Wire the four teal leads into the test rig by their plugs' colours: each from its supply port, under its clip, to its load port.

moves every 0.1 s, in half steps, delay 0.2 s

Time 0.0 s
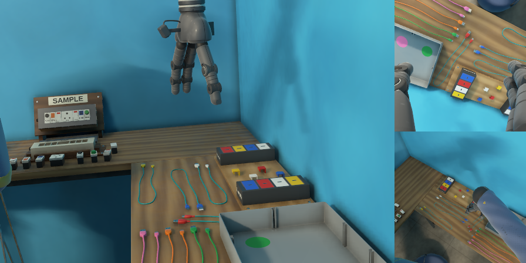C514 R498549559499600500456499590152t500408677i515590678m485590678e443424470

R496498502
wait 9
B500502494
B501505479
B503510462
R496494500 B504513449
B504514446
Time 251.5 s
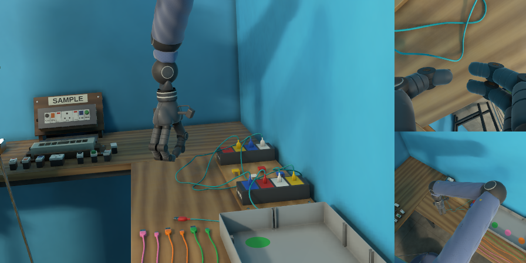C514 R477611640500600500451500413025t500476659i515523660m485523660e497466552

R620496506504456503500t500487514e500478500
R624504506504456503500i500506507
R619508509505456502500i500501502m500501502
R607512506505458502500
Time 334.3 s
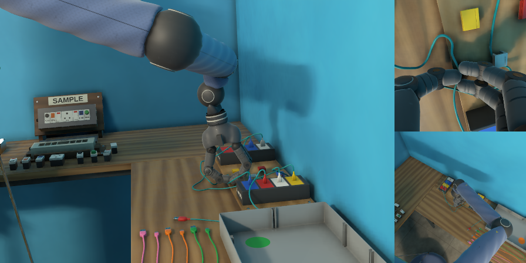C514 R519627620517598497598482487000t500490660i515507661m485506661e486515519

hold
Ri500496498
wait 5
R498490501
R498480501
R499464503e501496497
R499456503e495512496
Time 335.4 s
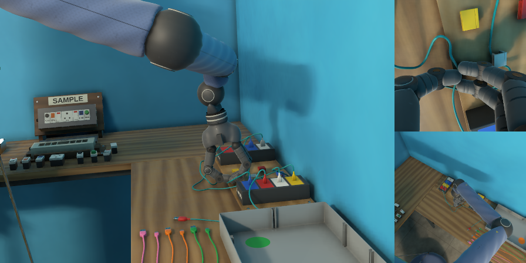C514 R519626620517598497598482487000t500490659i515506661m485505660e486515519

R498468501e494516496
Re496512500
hold
hold
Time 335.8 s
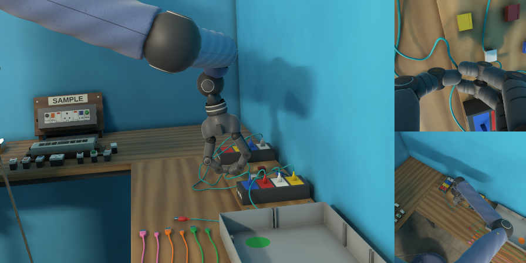C514 R519619620517598498598483487000t500490659i515506661m485505660e486516518

R504484503500496500500e508478498
R512470501501492502500e519448493
R521454498503486505500e526422489
R528448497505486506500e526414489
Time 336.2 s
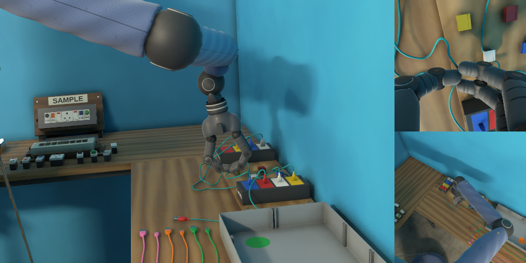C514 R520617620517598498598483489000t500490659i515506661m485505660e486515518

R541452497505492506500e521422494
R550464497503500505500e513452503
R559478497502510504500e506478508
R561488496500516500500
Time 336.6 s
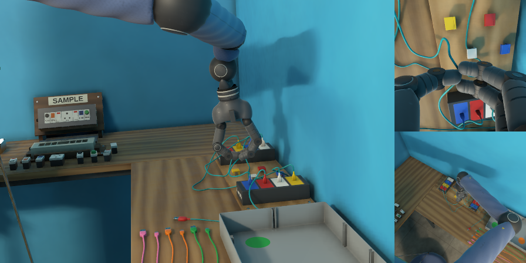C514 R528609619513599502599487496000t500490659i515506661m485505660e492498516

R562498493499520498500
R560506494498524496500
R553524493495526496500
R543538496495528494500
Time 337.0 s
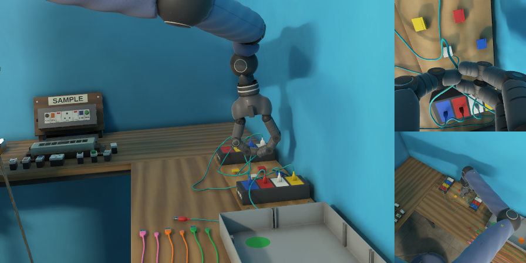C514 R541607618513599500598488484000t500490659i515506661m485505660e493495519

R529548499495526494500e492546542
R515550499495520494500e482572530
R504542500497514495500e480570517
R497528499498508496500e485550510
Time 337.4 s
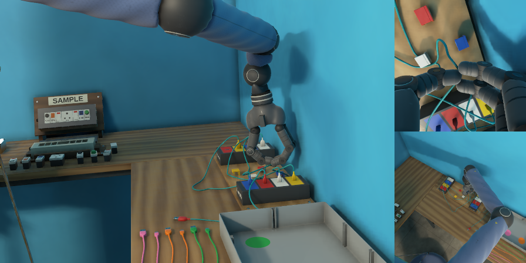C514 R550616617514599494593484466000t500490659i515506661m485505660e493500527

R496510502
R496504502499502498500
hold
hold
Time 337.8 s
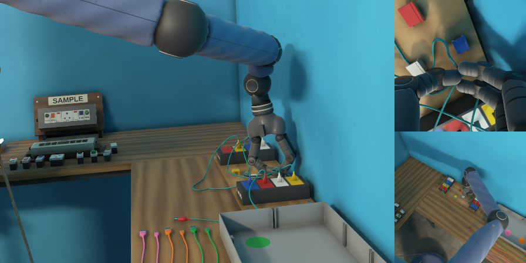C514 R551622617516598493591483461000t500490659i515506661m485505660e490510529

R498506501498498492500
R500516500495496487500
R500514500495496489500t500501498i500500499m500501499
R498502501t500494499i500508499m500509500
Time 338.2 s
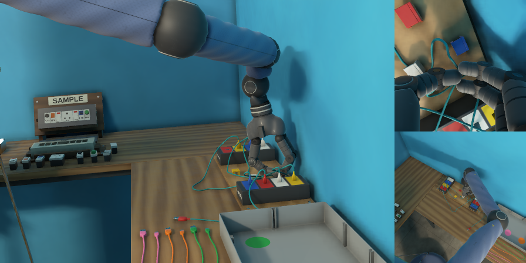C514 R551623617519598492590479462000t500490659i515506661m485505660e490510529

Rt500490499i500513499m500514500
Rt500489500i500513500m500514501
Rt500493500i500508500m500508500
Rt500497500i500503500
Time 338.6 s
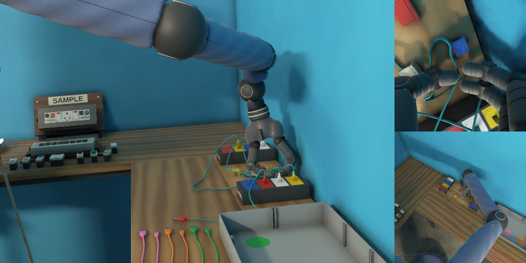C514 R551624617523597490590475463008t500483658i515514660m485514660e489511530

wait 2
R495498503t500497502
Ri500501501
R494498501t500496502e496512500
hold
R492500502
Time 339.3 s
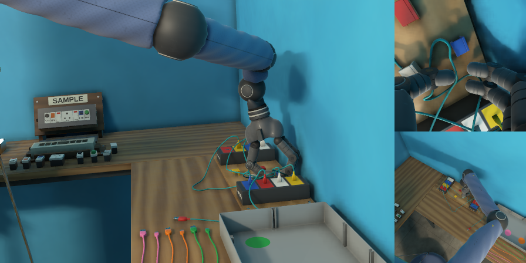C514 R551624617522597490590476463016t500481658i515519660m485519660e489511529

R492496502500500500500t500496502
R490480503501496502500t500495502
R488464504503492505500t500491502i500503500m500504500
R486456507502484508500t500490500i500507499m500507500
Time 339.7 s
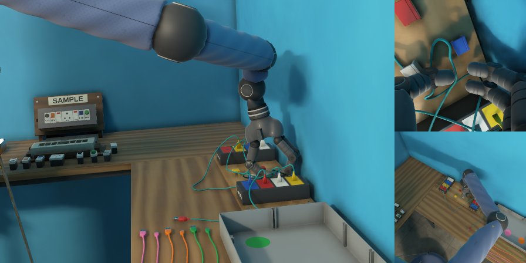C514 R551623616522597491590476463017t500480659i515520661m485519660e489512529

R483458511500478509500t500495499
R480460513501474511500t500499499e510468497
R478462514503474510500i500502500e514452497
R478464514503474510500e515446499
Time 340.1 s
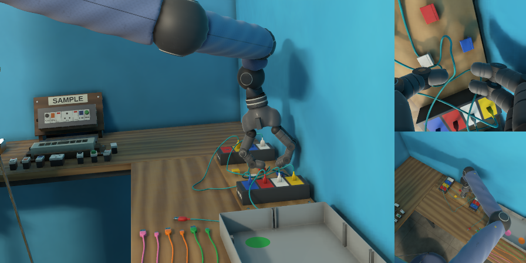C514 R548615618517598494595482475033t500470659i515525660m485525660e490509526

R478468514501474511500t500501500e514446502
R485478510501484506500
hold
hold
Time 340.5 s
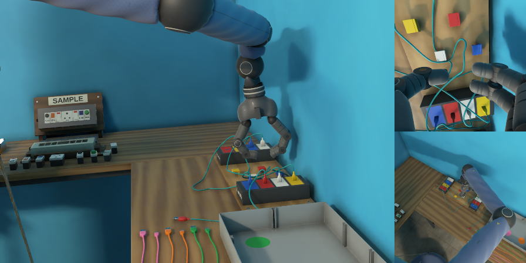C514 R543609621512599499599488493032t500472659i515526660m485526660e493498525

hold
R496496502498480501500t500505500i500495500m500495500e504486507
R496494502495456503500e510460515
R496492500492428502500m500495500e513452516
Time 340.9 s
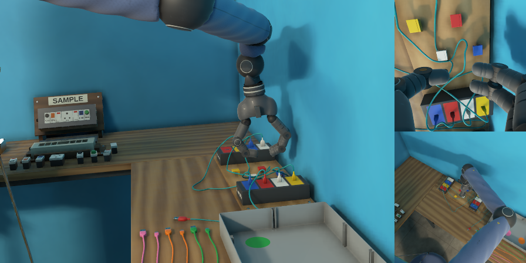C514 R543609621511599499599489495032t500472659i515526660m485526660e493496525

R493492499490408503500t500503500i500496500m500496500e509458509
R493490499488398504500t500499500i500501500m500499500e506462508
R495490498487396502500t500500499i500499500m500499500e506464512
R495492498488396504500t500502499i500499500m500499500e506466515
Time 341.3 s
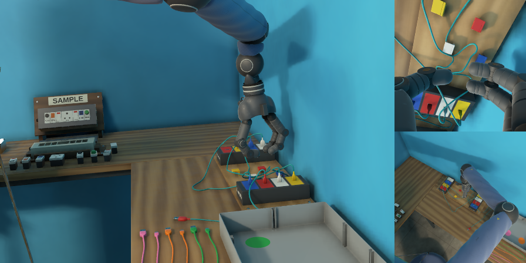C514 R542608621510599499591491541022t500477659i515521660m485521660e495487527

R495492496488396504500t500501500e505464511
R494494496490404503500t500503499i500498499m500497499e505468509
R494496496490410503500t500501500i500500501m500499500e503482510
R498492496490412503500t500502499i500499499m500498499
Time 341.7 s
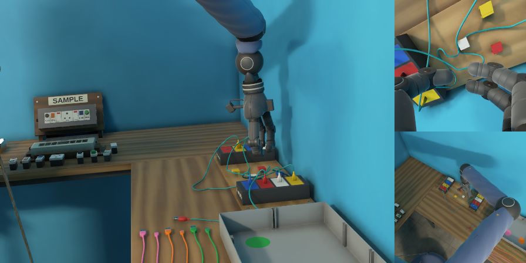C514 R542607620510600498528499596019t500478658i515520660m485519660e497479529

R496496497490404503500t500500501i500500501m500501501
R495498496490398503500
R497496495488396504500
R500496496489394505500m500501500e507462526
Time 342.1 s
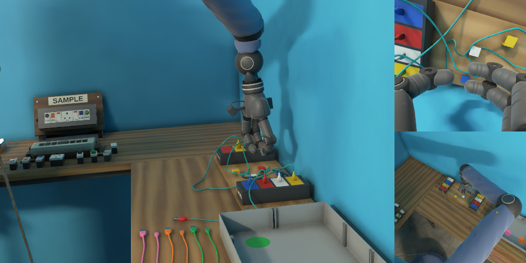C514 R541607619509600498470505595017t500480658i515520659m485518659e497473530

R500498496489394505500
R499498494490396503500
R499498494490396503500e500464527
R499500494491396505500
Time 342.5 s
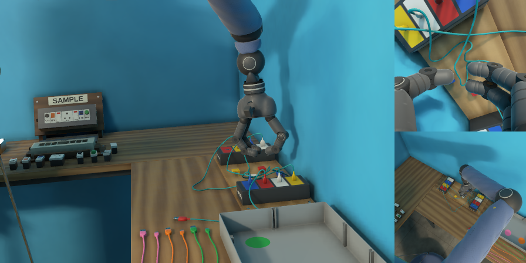C514 R541607618508600497408509537018t500479659i515520660m485519660e498464534

R501498497491396505500
R498500496491394505500e498462539
R501498497491394505500
R500498496491396505500
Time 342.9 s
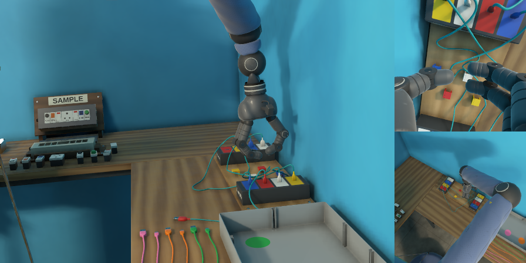C514 R542608616508600497408506462018t500479659i515520660m485519660e498456539

R500500496491396505500
R500500496491394505500
R498500496491394505500e492468549
R500498496493396504500e493476544
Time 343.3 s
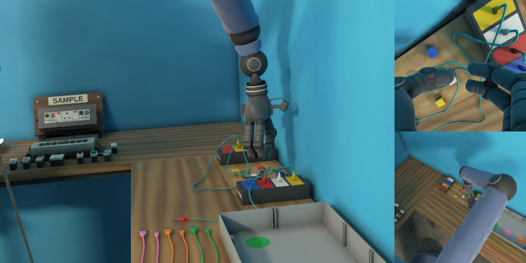C514 R542608615507600496461499408018t500479659i515520660m485519660e497447547

R500498496493402504500e498494521
R500500496494404505500e501508502
R500502496492404506500e503518501
R500502496493414504500e504520498
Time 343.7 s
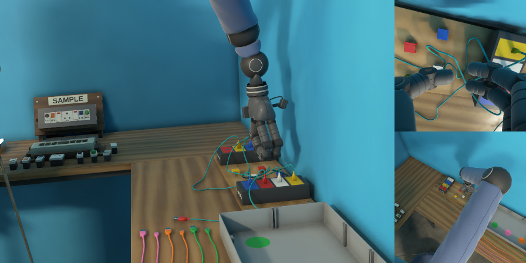C514 R543609614507600496526494404018t500479659i515520660m485519660e495440554

R499498498495436503500e504518494
R498498501496462502500e503516492
R498496501498484501500
R498496501500496500500
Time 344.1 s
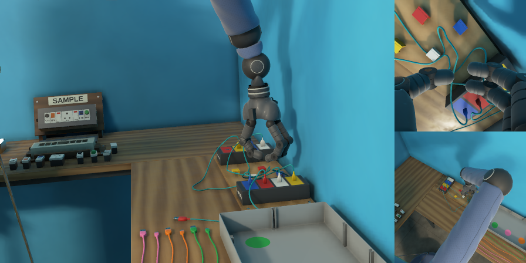C514 R543609613506600495579492439018t500479659i515520660m485519660e496442553

hold
R496498502
hold
hold
hold
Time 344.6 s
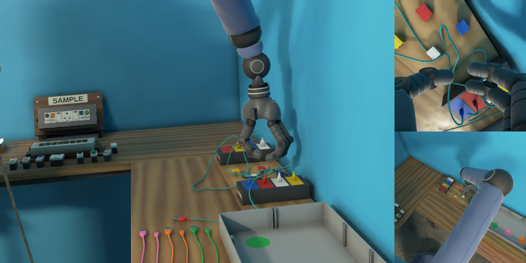C514 R543610613506600496581493442018t500479659i515520660m485519660e496443552

hold
R501506511492492488500t500501500i500499500m500499500e503530514
R504518521485484476500e504550529
R504530525482482473500e502560539
R505534522485486476500e501562538
R500536513490492485500e503566514
